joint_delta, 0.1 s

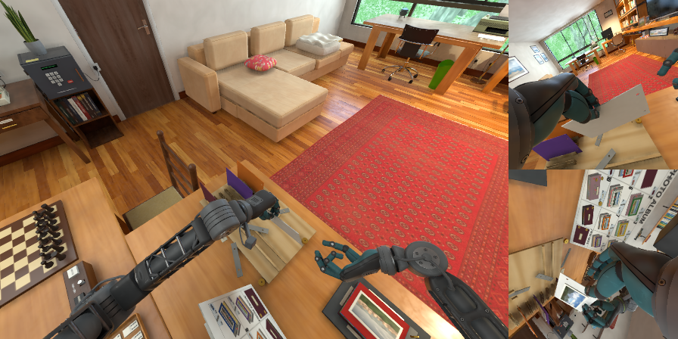R joints 42 49 -53 98 -59 68 8, 488 -88 245, 41 85 -32, -89 30 -33, 22, tips 15 28 124, 24 65 126, 6 65 125, -10 40 66. L joints 17 26 -28 121 23 -65 25, 536 83 259, 25 -26 -93, -90 29 -32, 0, tips 15 -42 124, 25 -53 125, 7 -54 125, -10 -43 56. Torso joints 455. Base. Camera 233 28 817, 62 24 -75, 36 -93 0

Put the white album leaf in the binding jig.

R499495498497500495505499t500500500m500500500r500500500 L500500500500501500500500t502484493i497508497m499507496r500500500 B500500500
